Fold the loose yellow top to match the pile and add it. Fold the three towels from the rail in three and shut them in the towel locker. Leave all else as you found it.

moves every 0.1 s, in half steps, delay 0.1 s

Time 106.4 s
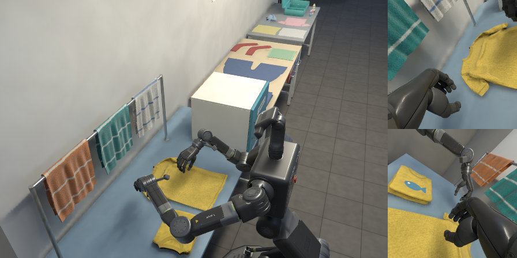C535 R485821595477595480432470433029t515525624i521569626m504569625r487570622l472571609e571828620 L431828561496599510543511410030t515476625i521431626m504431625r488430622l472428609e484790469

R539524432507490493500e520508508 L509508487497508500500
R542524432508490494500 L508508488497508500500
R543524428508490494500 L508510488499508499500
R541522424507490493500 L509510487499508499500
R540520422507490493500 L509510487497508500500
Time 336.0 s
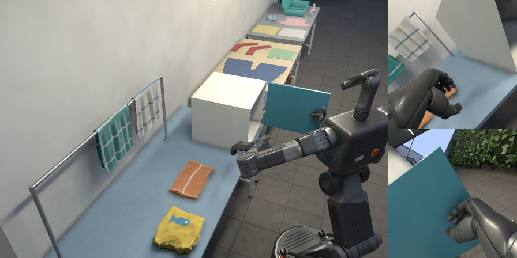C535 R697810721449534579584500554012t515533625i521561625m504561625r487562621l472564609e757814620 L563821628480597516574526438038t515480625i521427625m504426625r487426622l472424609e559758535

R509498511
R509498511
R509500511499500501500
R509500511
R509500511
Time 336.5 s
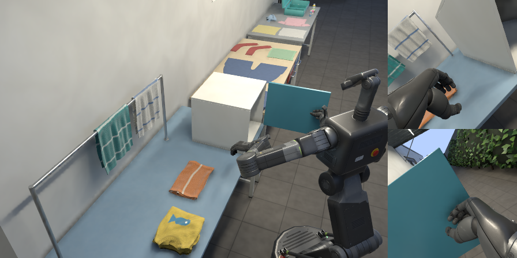C535 R699810724449534579584500554012t515533625i521561625m504561625r487562621l472564609e758813622 L563821628480597516574526438038t515480625i521427625m504426625r487426622l472424609e559758535

R509498511
R509498511
R509498511
R509500511e507494510
R509500511
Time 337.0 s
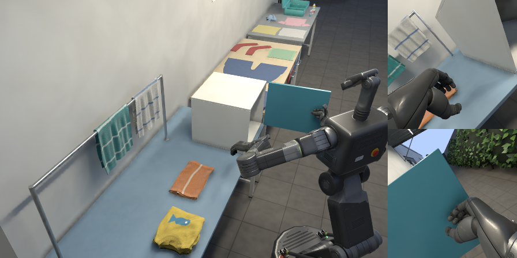C535 R700810726449534579584500554012t515533625i521561625m504561625r487562621l472564609e759813623 L563821628480597516574526438038t515480625i521427625m504426625r487426622l472424609e559758535

R509500511
R509500511
R507498512
R507498512
R507498512
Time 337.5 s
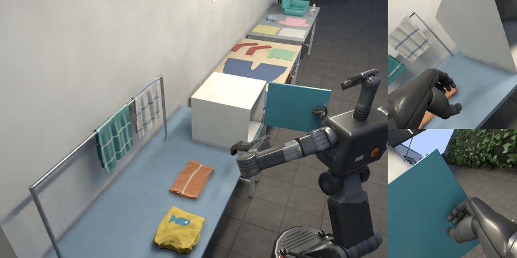C535 R702810729449534579584500554012t515533625i521561625m504561625r487562621l472564609e760812625 L563821628480597516574526438038t515480625i521427625m504426625r487426622l472424609e559758535

R507500512
R506500511
R506500511
R507500512
R507498512
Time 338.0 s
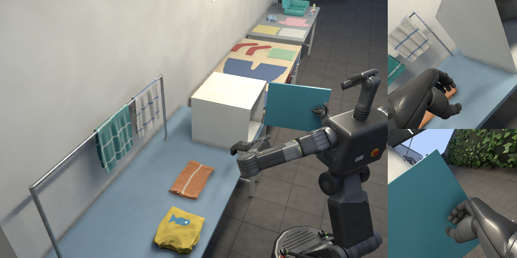C535 R703810732449534579584500554012t515533625i521561625m504561625r487562621l472564609e760811626 L563821628480597516574526438038t515480625i521427625m504426625r487426622l472424609e559758535

R507498512
R506498511
R506498511
R506498511
R507500512
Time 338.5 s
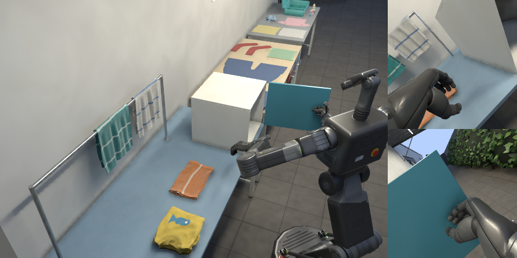C535 R704810735449534579584500554012t515533625i521561625m504561625r487562621l472564609e760810628 L563821628480597516574526438038t515480625i521427625m504426625r487426622l472424609e559758535

R507500512
R505500513
R505498513
R505500513
R506498511
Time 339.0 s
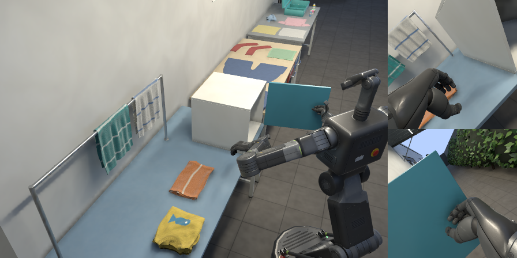C535 R705810738449534579584500554012t515533625i521561625m504561625r487562621l472564609e760810629 L563821628480597516574526438038t515480625i521427625m504426625r487426622l472424609e559758535

R506498511e503494511
R506498511e505494513
R505500513
R506500511
R507498512
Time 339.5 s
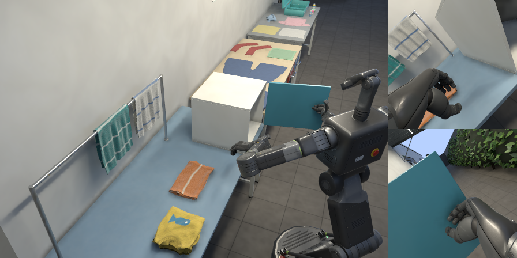C535 R706810740449534579584500554012t515533625i521561625m504561625r487562621l472564609e760809631 L563821628480597516574526438038t515480625i521427625m504426625r487426622l472424609e559758535

R507498512
R505498513
R505500513
R505500513
R505500513
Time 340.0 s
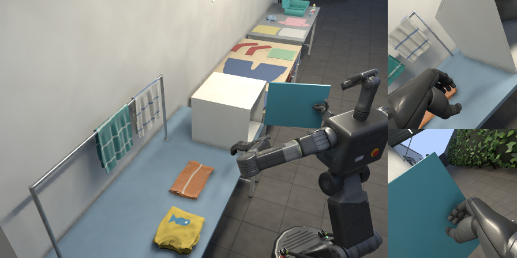C535 R708810744449534579584500554012t515533625i521561625m504561625r487562621l472564609e760808633 L563821628480597516574526438038t515480625i521427625m504426625r487426622l472424609e559758535

R505498513
R506498511
R506498511
R503498511
R505498513
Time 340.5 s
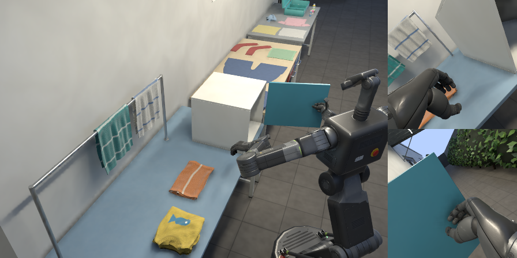C535 R708810746449534579584500554012t515533625i521561625m504561625r487562621l472564609e760807635 L563821628480597516574526438038t515480625i521427625m504426625r487426622l472424609e559758535

R505500513
R505500513
R503498511
R503498511
R503498511
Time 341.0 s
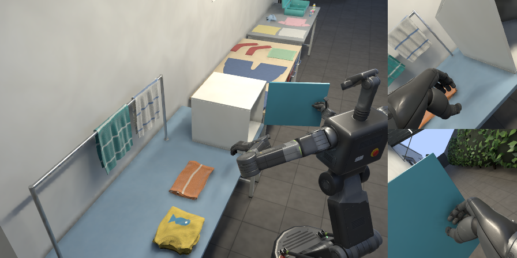C535 R709810750449534579584500554012t515533625i521561625m504561625r487562621l472564609e759806637 L563821628480597516574526438038t515480625i521427625m504426625r487426622l472424609e559758535

R505498513
R503498514
R505500515
R500500500i501505502
Ri501507502
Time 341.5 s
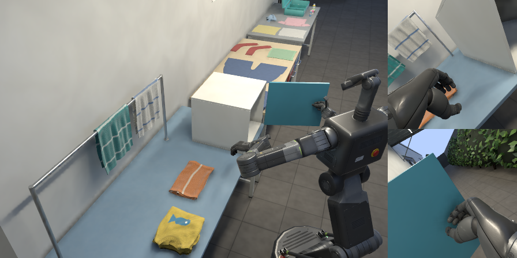C535 R710810751449534579584500554009t515533625i521556624m504558624r487562621l472564609e758806638 L563820628480597517574526438038t515480625i521427625m504426625r487426622l472424609e559758535

R499500499i501507502m500502501
Ri500506502
Ri500507502
hold
R500500497500500497500i500507502 L503498503
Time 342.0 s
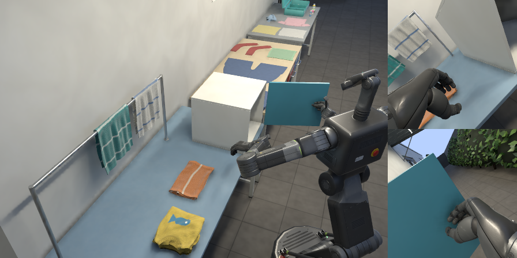C535 R709810751449534579584500554011t515533625i521558625m504561625r487562621l472564609e758806637 L563821628480597516574526438038t515480625i521427625m504426625r487426622l472424609e559758535

R498500484500498494500 L509498508500502500500
R496498466500494489500i501507502 L517498514501504501500
R494498445501488484500i501502500 L525498518503506503500
R491496431501484479500t500499500i500497499e549498469 L532498522503506503500
R485496425501482476500i500496499e550494473 L536498526503508503500
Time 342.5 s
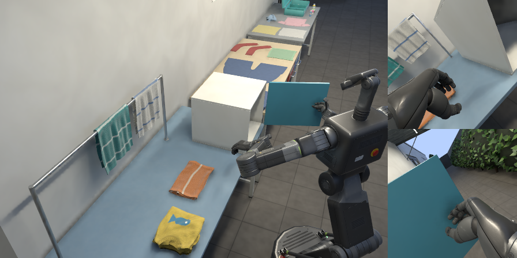C535 R708810745448537577582495557015t515533625i522566627m504561625r487562621l472564609e762807634 L565821630480596518573527437038t515480625i521427625m504426625r487426622l472424609e559760537

R478494430501480473500t500498500i499498499m500501500r500501500l500501500 L541498530503510503500
R474498437502478472500 L542498531504510504500
R473498441503478470500t500498500i500501500m500502500r500502500l500502500 L542498531504510504500
R473500444503478470500m500502500 L542498531506510503500
R474498446500478470500t500498500i500502500m500503500r500502500l500502500 L541498530504510501500
